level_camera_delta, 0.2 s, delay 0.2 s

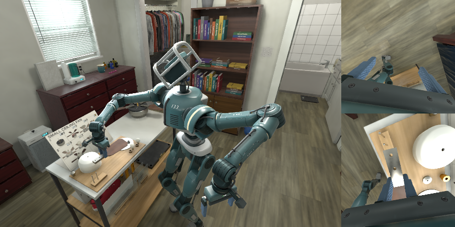R -447 758 843, -1 100 0, -82 -1 58, 26. L 160 675 427, -1 100 0, -94 -1 -34, 110. Base. Camera 906, -2 49 87, 100 4 0

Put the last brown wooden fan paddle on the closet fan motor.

R510500580501535500475 L500500500
